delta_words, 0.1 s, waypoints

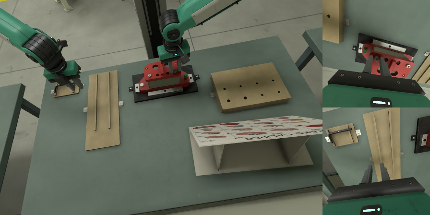R -412 588 417, 0 100 0, 99 0 13, 24. L -11 606 486, 1 100 -1, -98 0 -22, 22. Base. Camera 1541, -10 89 45, 99 11 0

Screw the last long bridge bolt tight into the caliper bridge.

R up 1 ccw 1 L right 1 ccw 26 B500499500
